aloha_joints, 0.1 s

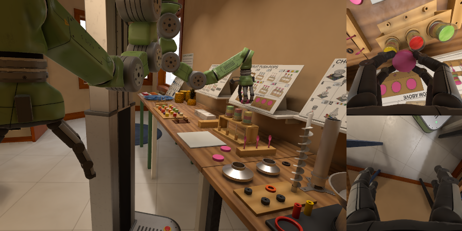R joints 92 -17 77 56 113 157 -24, 67 -602 238, 0 0 -100, 71 70 0, 126, tips 18 -74 147, 18 74 147, -18 74 147, -18 -74 147. L joints 21 5 43 76 115 151 17, 528 377 242, 14 10 -98, -21 98 7, 34, tips 19 24 146, 18 -26 146, -18 -26 146, -18 25 146. Torso joints 797. Base. Camera 317 -829 415, -17 95 -24, 98 19 5
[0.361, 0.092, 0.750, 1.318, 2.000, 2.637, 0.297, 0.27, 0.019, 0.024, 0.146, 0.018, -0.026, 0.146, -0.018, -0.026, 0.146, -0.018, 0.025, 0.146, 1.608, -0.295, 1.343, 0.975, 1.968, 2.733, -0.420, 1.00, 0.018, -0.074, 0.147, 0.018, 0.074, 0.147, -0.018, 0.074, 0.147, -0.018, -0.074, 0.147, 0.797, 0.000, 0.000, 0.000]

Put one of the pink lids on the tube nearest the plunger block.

[0.471, 0.085, 0.738, 1.377, 2.023, 2.620, 0.341, 0.15, 0.018, 0.003, 0.137, 0.019, 0.004, 0.133, -0.017, 0.004, 0.133, -0.017, -0.003, 0.135, 1.608, -0.296, 1.343, 0.976, 1.968, 2.732, -0.420, 1.00, 0.018, -0.074, 0.147, 0.018, 0.074, 0.147, -0.018, 0.074, 0.147, -0.018, -0.074, 0.147, 0.796, 0.000, 0.000, 0.000]
